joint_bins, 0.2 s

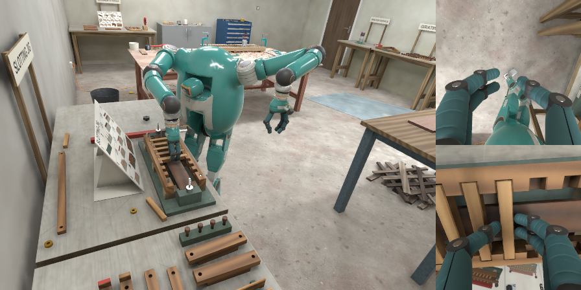R joints 99 4 -79 42 92 -82 7, 521 115 91, 1 3 -100, 64 77 3, 19, tips 0 -19 145, 12 17 146, -12 17 146. L joints 77 126 -73 126 -70 79 -23, 259 469 213, 0 0 -100, 76 -65 0, 25, tips 0 22 146, 12 -21 147, -12 -21 146. Torso joints 483. Base. Camera 1314 659 721, -79 -34 -51, -43 90 8

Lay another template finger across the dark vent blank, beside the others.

130 137 131 140 129 124 135 49 128 125 128 128 131 128 128 130 128 128 128 128 128 128 128 128 51 128 128 128 128 128 128 128 128 128 128 128 128 128
